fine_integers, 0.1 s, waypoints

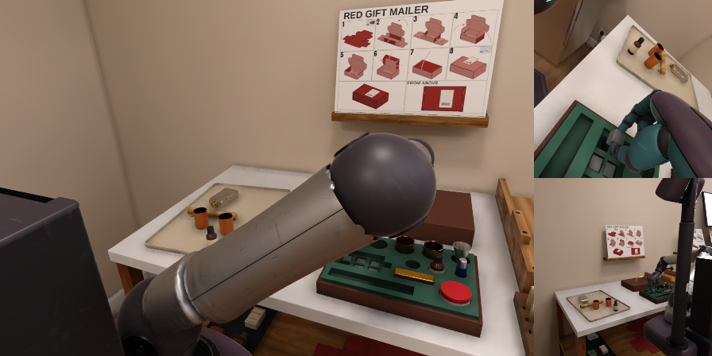R 443 -168 82, 0 1 -100, 2 100 1, 6, tips 15 33 124, 15 63 125, 6 45 63, -10 42 56, -22 41 51. Base. Camera -203 -313 521, 82 42 -39, 42 -90 -7
44343,-16794,8156,338,31407,152,635,1518,3276,12411,1526,6284,12495,625,4538,6289,-1023,4192,5637,-2162,4113,5105,0,0,0

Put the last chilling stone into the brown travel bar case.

44317,-16792,7586,339,31418,106,0,1630,4267,12072,1732,5197,12210,621,4547,6291,-949,4140,5660,-2120,4112,5090,-11,-25,0
